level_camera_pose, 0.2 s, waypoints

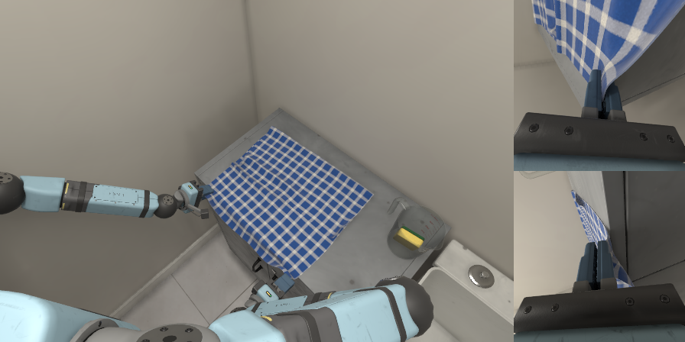R 13 911 205, 69 31 65, -23 95 -21, 2. L -247 931 523, 62 53 58, -39 85 -36, 2. Camera 1839, -7 84 54, 100 8 0
R503728301569531565477595479002 L438733381562553558461585464002

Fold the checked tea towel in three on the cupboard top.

R503726300567542562470591471000 L437731380554563556454578457000
